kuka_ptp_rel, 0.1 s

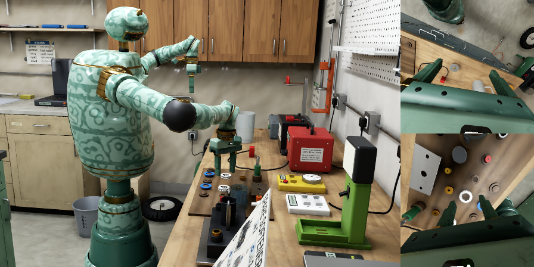R joints 79 49 -89 111 108 -101 -29, 423 -223 88, 0 -1 -100, -85 -52 0, 53. L joints 135 79 -107 130 157 -129 98, 309 341 310, 0 0 -100, 0 100 0, 110. Torso joints 414. Base. Camera 276 -1489 542, 4 97 -24, 100 -4 1

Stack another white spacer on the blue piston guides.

R: PTP_REL {A1 -1.21, A2 -1.24, A3 -0.26, A4 -1.16, A5 -1.51, A6 0.70, A7 -1.32}
L: PTP_REL {A1 -0.02, A2 0.08, A3 -0.01, A4 -0.04, A5 -0.03, A6 -0.03, A7 -0.09}
